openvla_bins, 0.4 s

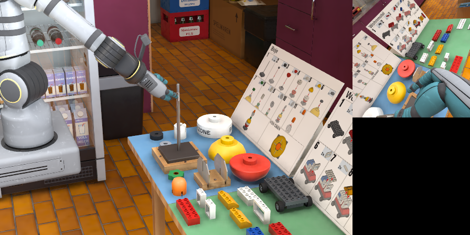R -17 -76 1555, 42 6 90, 56 77 -32, 26, tips 13 12 106, 13 64 108, 5 37 60. Base. Camera 805, -1 -92 -40

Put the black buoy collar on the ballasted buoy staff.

106 139 193 72 109 160 91 127 116 128 127 141 126 128 128 130 128 128 128
